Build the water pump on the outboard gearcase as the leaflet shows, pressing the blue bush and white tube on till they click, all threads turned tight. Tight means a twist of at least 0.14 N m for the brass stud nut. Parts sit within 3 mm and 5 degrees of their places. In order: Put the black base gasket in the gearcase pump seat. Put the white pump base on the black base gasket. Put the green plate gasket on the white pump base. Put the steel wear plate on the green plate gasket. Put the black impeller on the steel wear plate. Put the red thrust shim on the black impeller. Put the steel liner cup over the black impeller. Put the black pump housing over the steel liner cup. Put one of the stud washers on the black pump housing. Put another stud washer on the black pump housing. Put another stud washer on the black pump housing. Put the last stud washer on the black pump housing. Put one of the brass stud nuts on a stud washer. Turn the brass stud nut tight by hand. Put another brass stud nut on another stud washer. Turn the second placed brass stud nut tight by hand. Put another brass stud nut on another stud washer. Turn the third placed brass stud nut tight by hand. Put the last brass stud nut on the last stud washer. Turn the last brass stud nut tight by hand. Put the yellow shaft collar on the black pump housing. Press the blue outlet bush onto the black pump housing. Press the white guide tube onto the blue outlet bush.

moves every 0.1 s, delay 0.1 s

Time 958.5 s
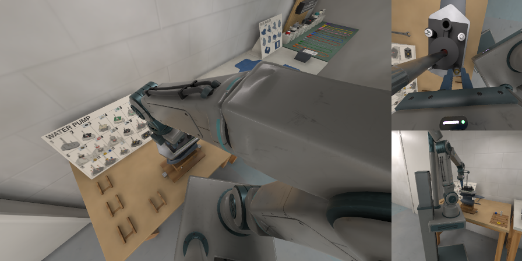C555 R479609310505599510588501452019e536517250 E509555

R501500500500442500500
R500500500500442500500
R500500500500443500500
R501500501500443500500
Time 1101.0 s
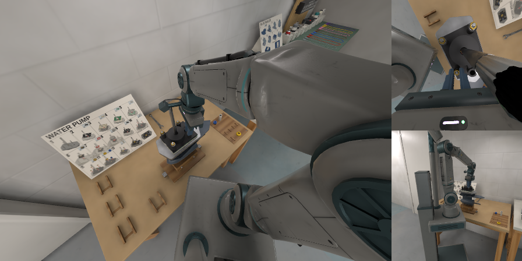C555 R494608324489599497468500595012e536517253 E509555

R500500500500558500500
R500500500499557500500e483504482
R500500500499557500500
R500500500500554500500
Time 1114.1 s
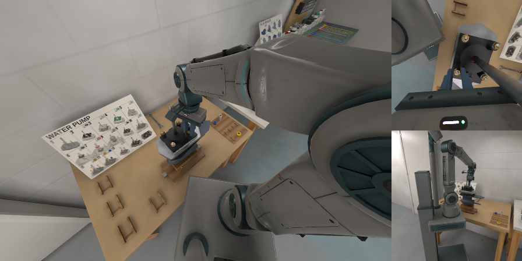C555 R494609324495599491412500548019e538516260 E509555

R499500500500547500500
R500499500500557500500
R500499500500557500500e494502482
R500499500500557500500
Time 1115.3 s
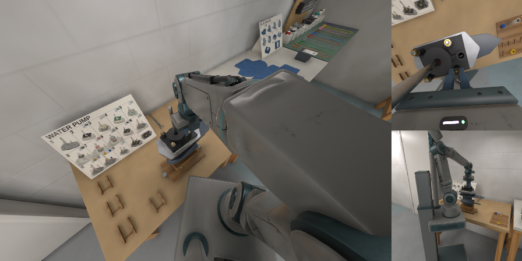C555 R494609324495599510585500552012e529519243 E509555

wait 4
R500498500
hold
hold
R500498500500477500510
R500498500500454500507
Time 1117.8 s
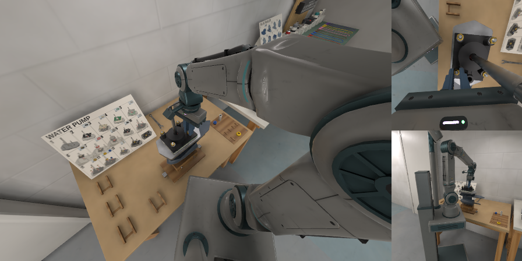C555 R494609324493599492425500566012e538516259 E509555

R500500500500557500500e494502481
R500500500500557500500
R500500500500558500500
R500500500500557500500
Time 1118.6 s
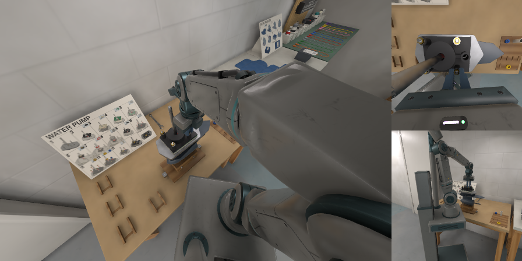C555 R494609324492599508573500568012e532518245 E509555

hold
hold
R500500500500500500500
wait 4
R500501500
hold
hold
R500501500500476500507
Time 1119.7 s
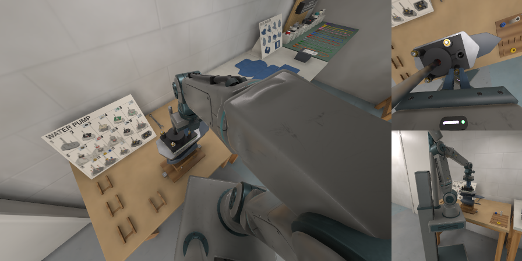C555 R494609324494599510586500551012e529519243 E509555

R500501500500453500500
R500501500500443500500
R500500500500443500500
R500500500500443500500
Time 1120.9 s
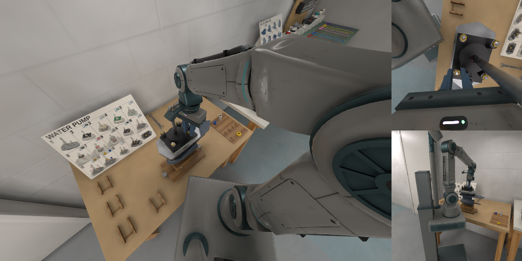C555 R494609324495599491414500550019e539516260 E509555

R501500500500500500500
hold
R500500500500504500490
R500500499500523500500
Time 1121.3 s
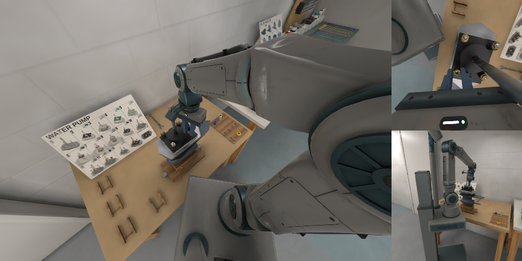C555 R494609324495599491413500549019e539516260 E509555

R500500499500544500500
R500499499500555500500e495501483
R500499500500558500500
R500499500500558500500
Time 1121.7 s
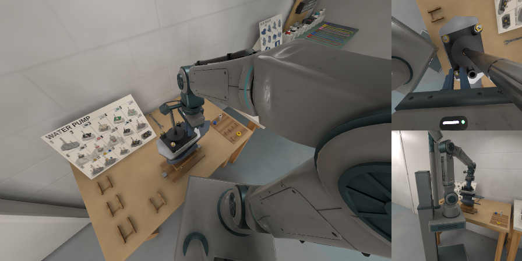C555 R494609324490599496458500591012e538516256 E509555

R500499500500558500500
R500499500500558500500
R500499500500557500500
R500499500500557500500e485504484
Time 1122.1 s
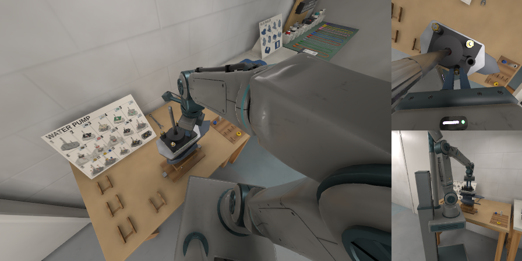C555 R494609324490599505540499592012e535517249 E509555

R500499500500554500500
R500499500500535500500
hold
hold
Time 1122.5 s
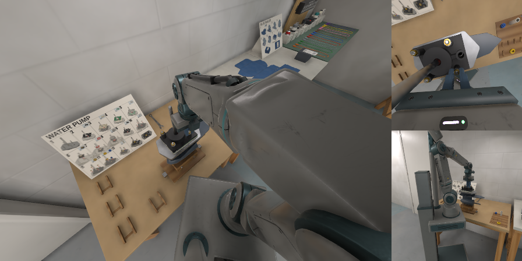C555 R494609324495599510586499552012e530519243 E509555

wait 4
R500498500
hold
hold
R500498500500477500510
R500498500500454501507
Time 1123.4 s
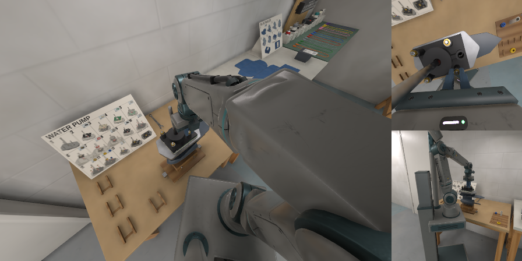C555 R494609324495599510584499554013e530519243 E509555

R500499500500443500500
R500501500500443500500
R500501499500443500500
R501500499500442500500
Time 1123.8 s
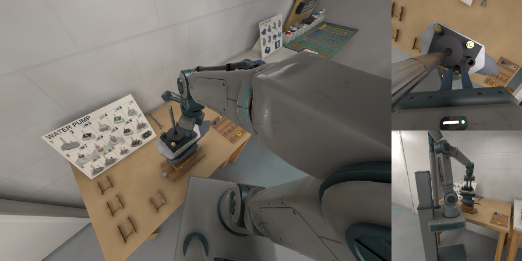C555 R494609324489599502519500598019e536517249 E509555

R501500500500442500500
R500500500500443500500
R500500500500443500500
R500500500500446500500
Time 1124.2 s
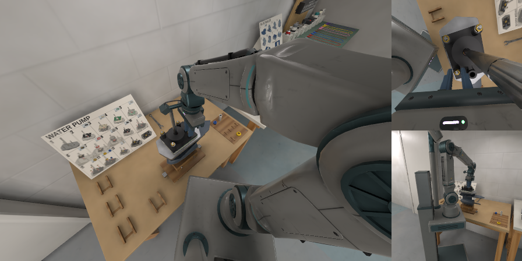C555 R494609324491599494439500580019e539516256 E509555

R500500500500466500500
R500500500501487500500
hold
R501500500500500500500
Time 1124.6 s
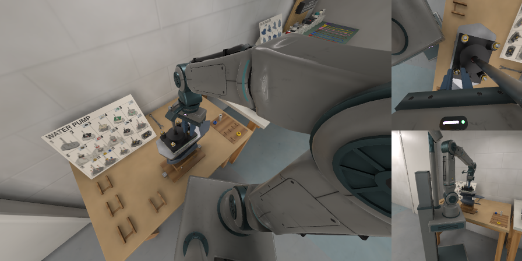C555 R494609324495599491412500548019e539516260 E509555

hold
R500500500
hold
hold
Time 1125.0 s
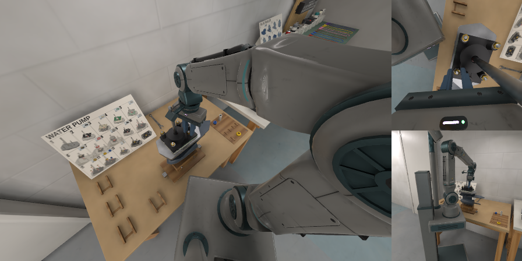C555 R494609324495599491412500548019e539516260 E509555

hold
R500501500
hold
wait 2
R500499500500523500490
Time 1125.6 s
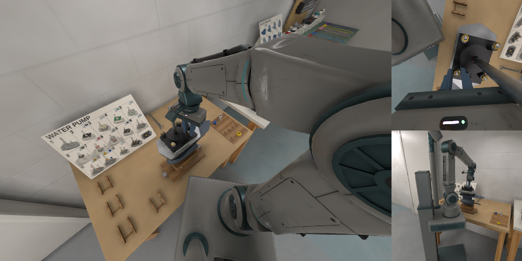C555 R494609324495599491413500548019e539516260 E509555

R500499500500547500500
R500499500500557500500e495501483
R500499500500557500500
R500499500500557500500
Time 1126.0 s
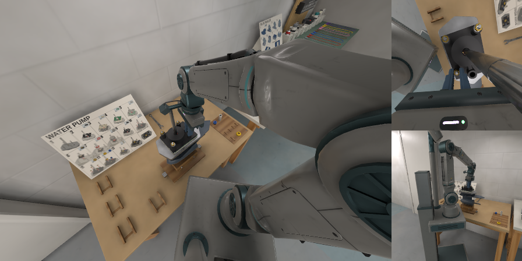C555 R494609324490599496459500591012e538516256 E509555

R500499500500557500500
R500499500500558500500
R500499500500558500500
R500499500499558500500e486503485
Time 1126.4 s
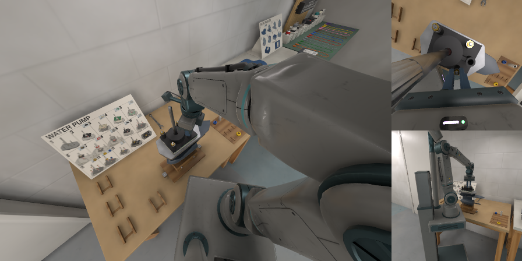C555 R494609324490599505540499592012e536517249 E509555

R500499500499553500500
R500499500500534500500
R500499500500513500500
hold
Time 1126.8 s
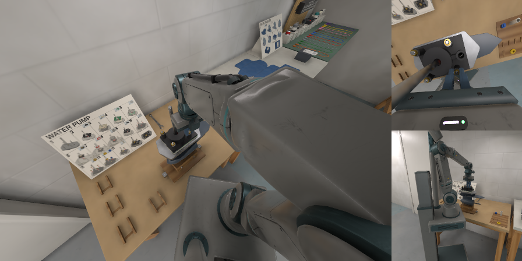C555 R494609324495599510586499552012e530519244 E509555

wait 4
R500498500
hold
hold
R500498500500477500507
R500498500500454500500
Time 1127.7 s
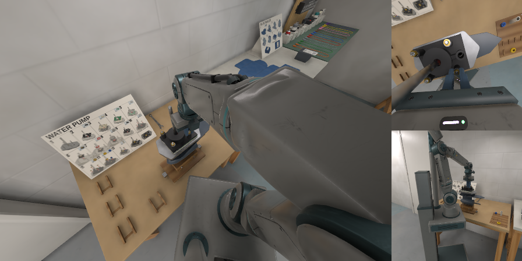C555 R494609324495599509584499554012e530519244 E509555

R501499499500443501500
R500500499500442500500
R500500499500442500500
R500500500500443500500
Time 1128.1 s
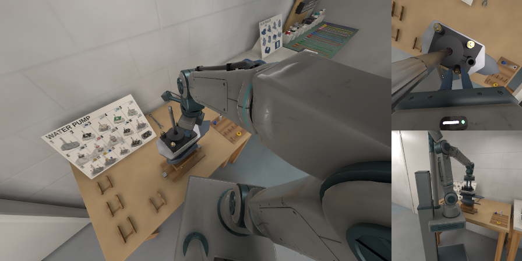C555 R494609324490599502518500598019e536517249 E509555

R501500500500443500500
R500500500500443500500
R500500500500442500500
R501500500500446500500
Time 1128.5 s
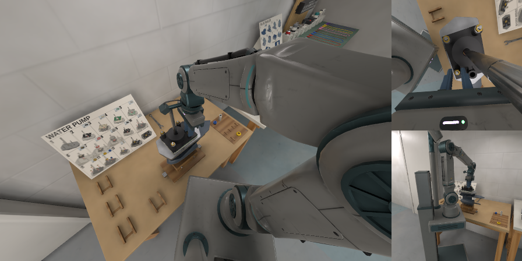C555 R494609324492599494439500580019e539516256 E509555

R501500500500466500500
R500500500
R500500500500498500500
hold
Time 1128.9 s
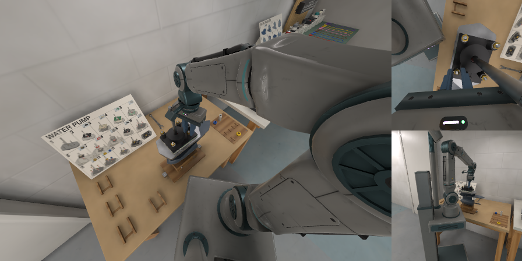C555 R494609324495599491413500549019e539516260 E509555

R500500500
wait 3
R500501499
hold
hold
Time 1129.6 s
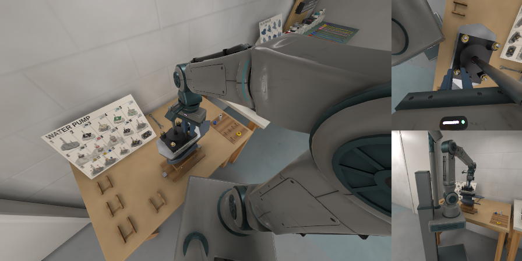C555 R494609324495599491413500548019e539516260 E509555

hold
R500500501500523500489
R500500501500547500500
R501500501500557500500
R501499500500557500500e494501481
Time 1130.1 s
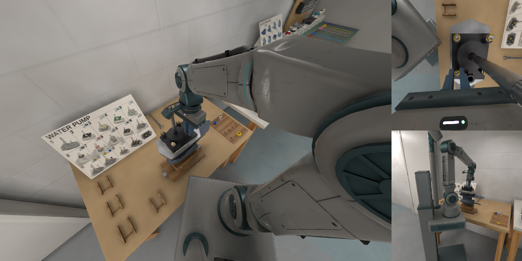C555 R494609324492599493433500574012e539516258 E509555

R501499500500558500495
R501499500500558499504
R501499500500557499500
R501499500500557500500
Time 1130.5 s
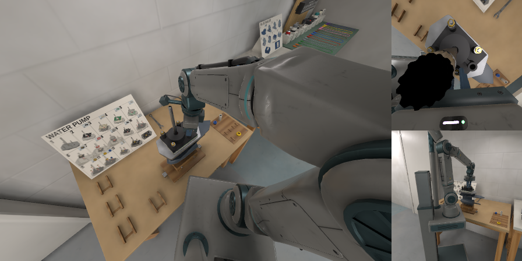C555 R494609324489599501510500600012e537517251 E509555

R501499500500557500500
R501499500500554500500e485504486
R501499499500535500500
R500500500500490500490
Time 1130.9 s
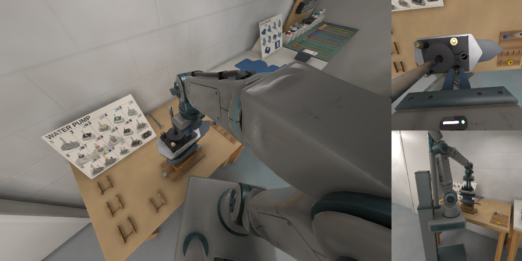C555 R494609324493599509578500562013e532518245 E509555

hold
hold
hold
R500500500500500500504
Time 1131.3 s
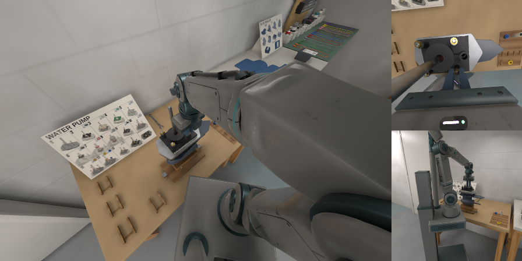C555 R494609324493599508572500569012e533518245 E509555

R500500500500501500500
R500500500500505500500
R500500500500508500500
R500500500500506500500
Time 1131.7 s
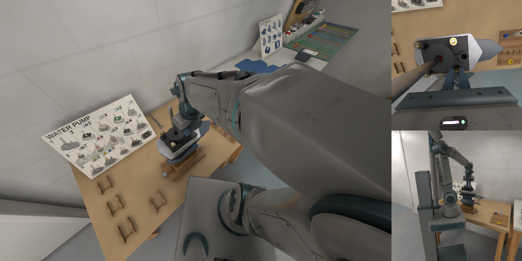C555 R494609324493599509575500566012e533518245 E509555

hold
hold
R500500500500501500531
hold
hold
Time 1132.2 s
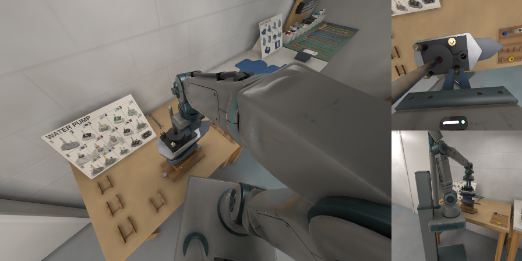C555 R494609324493599509577499564022e533518245 E509555

hold
R501498500
R502490500
R506483500
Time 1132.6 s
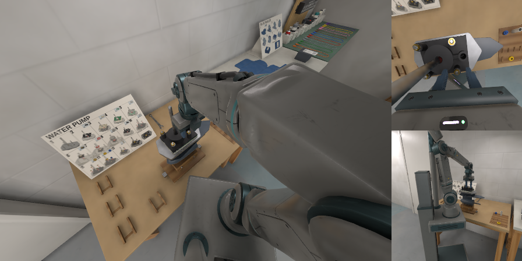C555 R494609324493599509577500564044e532518245 E509555

R517481502
R529484507
R540493515498499499500
R546504521496497497500
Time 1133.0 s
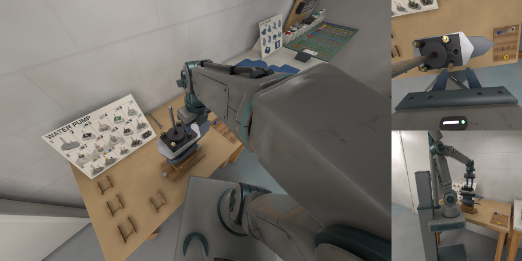C555 R501602326493599509577499564044e532519240 E509555

R547513524494494494500
R546518524492492492500
R544522525492492492500
R543525526492492491500
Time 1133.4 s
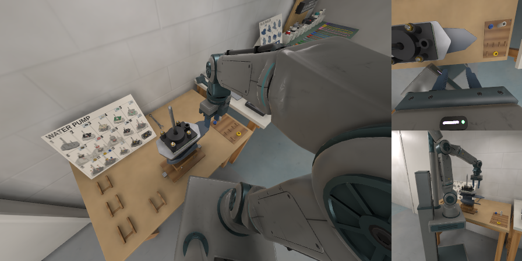C555 R520606335500600500572500569044e536517254 E509555

R540527525493491491500
R538530525493491491500
R538532525493491490500
R537533525493491490500
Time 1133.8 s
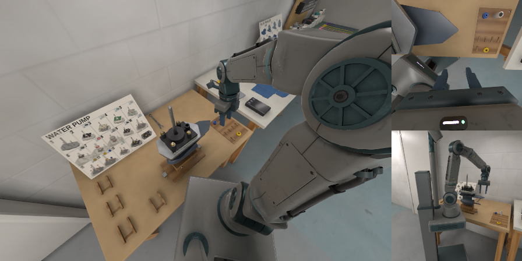C555 R537617346513599490563500578044e545518276 E509555

R535533524494491490500
R534535524494492490500
R533537523494492489500
R532538523495491489500
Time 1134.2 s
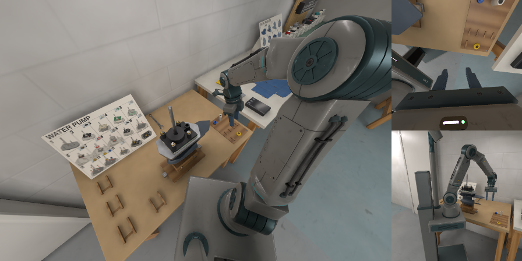C555 R552632356528594482552500585044e552524297 E509555

R530539521496491489500
R529541520496491489500
R527543520496491489500
R525543518496491489500e501535540
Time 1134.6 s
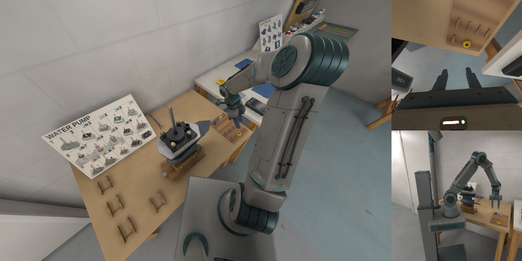C555 R566649365545587480541500591044e555536316 E509555

R520544514497492489500e498536538
R514544510497493490500
R506537506499495494500
R501526502
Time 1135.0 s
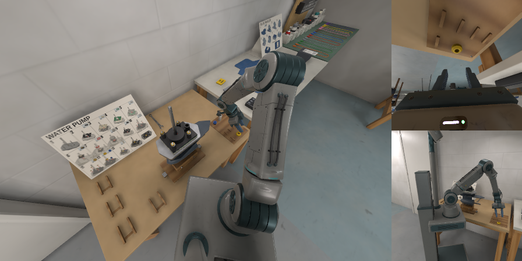C555 R575667371560578481530500595044e554551332 E509555

R500512500
R500504500500500500500
hold
hold
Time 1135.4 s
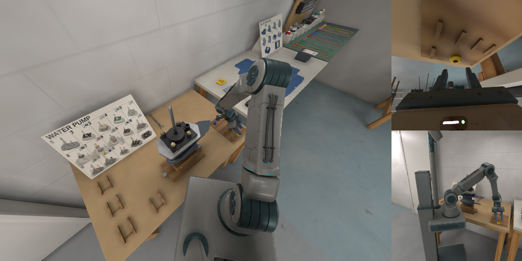C555 R575675372562577482529500596044e553556336 E509555

R500501500
R500504500
R500507500
R500509499
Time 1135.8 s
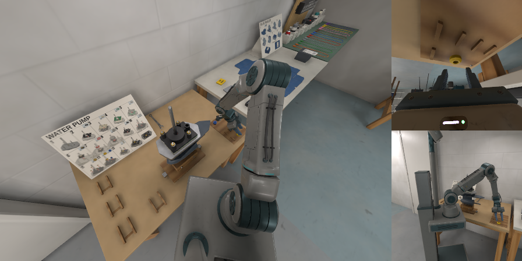C555 R575676372562577482529500596044e553556337 E509555

R500510499
R500511500
R500510501
R500508500
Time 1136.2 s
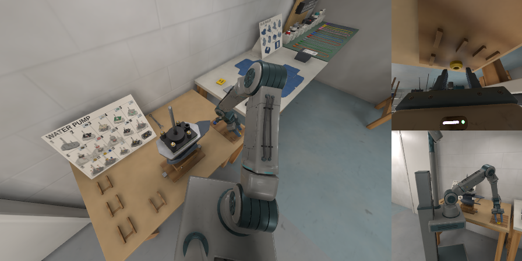C555 R575680372562577482529500596044e553559339 E509555

R500506500
R500504500
hold
hold
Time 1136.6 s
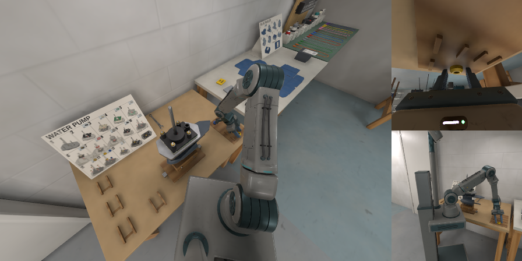C555 R575682372562577482529500596044e553561340 E509555

hold
R500500500500500500485
hold
hold
hold
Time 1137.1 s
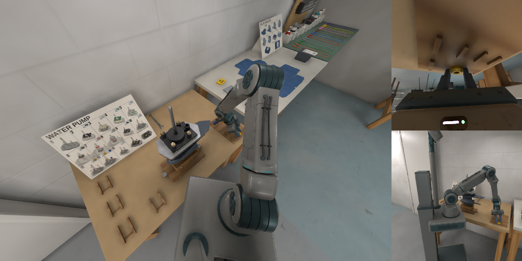C555 R575682372562577482529500596031e552561340 E509555

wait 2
R501491500
R500481500
R497470499
R493464497
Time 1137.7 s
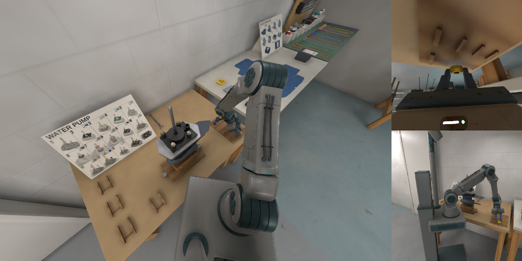C555 R575677372562577482529500596031e553559338 E509555

R486458494
R480454492
R476453491
R475453490e493473472
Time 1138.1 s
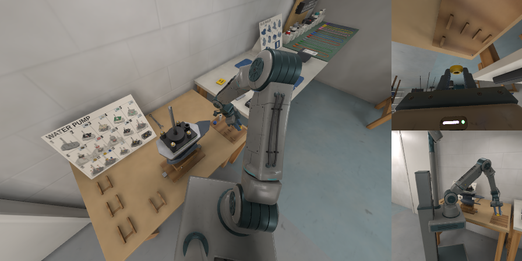C555 R568659369562577482528499596031e550547329 E509555

R474454490
R474454490
R473454489
R473455488
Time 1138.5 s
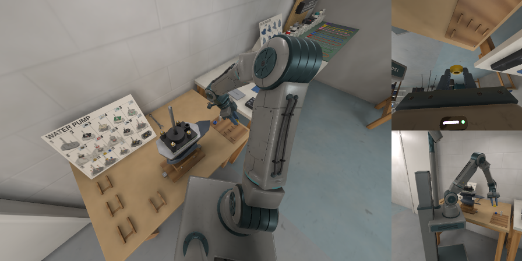C555 R557639365562577482529499596031e547536317 E509555

R472456487
R472457486
R471457484
R472458482500500500500
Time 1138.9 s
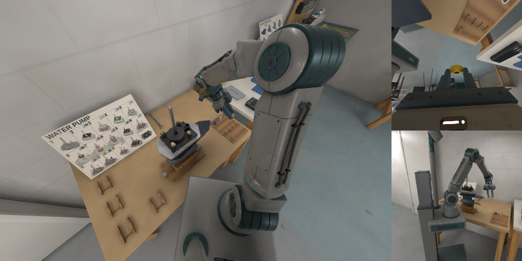C555 R545620359562577482529499596031e543528305 E509555

R471459481500497500500
R471460480500494500500
R469461480499488500500
R469463480499484500500
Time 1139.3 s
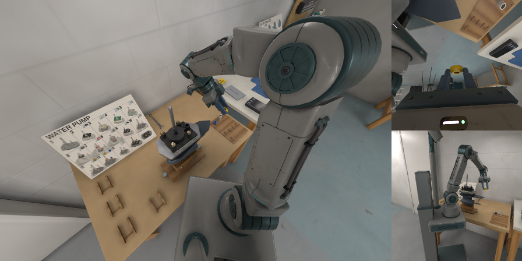C555 R533603351563577487522499597031e539522292 E509555

R467465480500481500500
R466465481500481500500
R465466481500481500500
R464467482500481500500
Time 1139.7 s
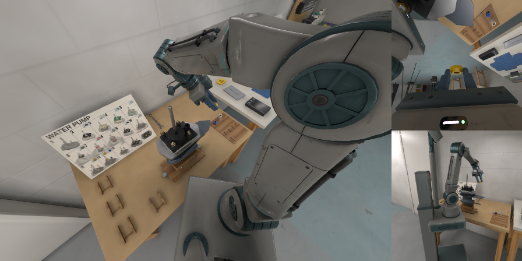C555 R519588342564577504495499600031e537518278 E509555

R462468482500481500500
R461469482500481499500
R460470482500481499500
R460470481500481500500
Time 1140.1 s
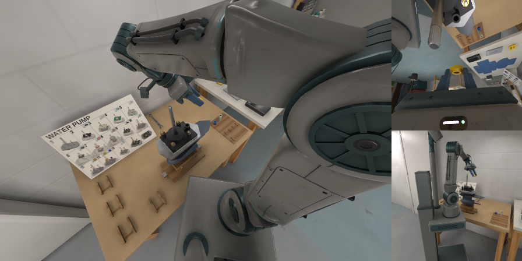C555 R502574335561576522467499594031e536517269 E509555

R459472481500481500500
R460476482500481500500
R468491487500482500500
R480506492500484500500
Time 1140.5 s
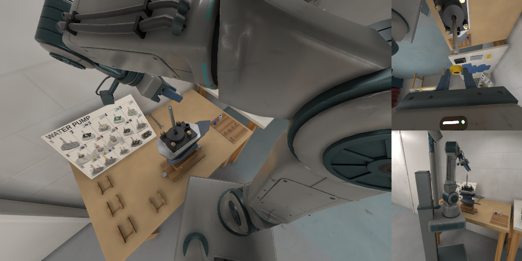C555 R485563327552576538442499582031e534517267 E509555

R491514496500489500500
R497514499
R500509501
hold
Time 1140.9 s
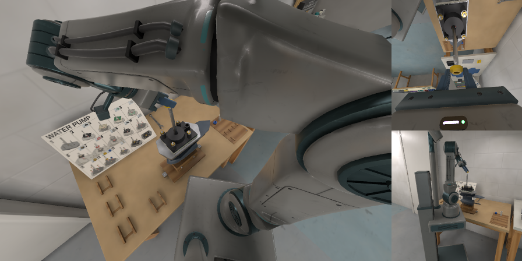C555 R482569325547576544432499573031e535517265 E509555

hold
R500500500500499500500
R500500500
hold
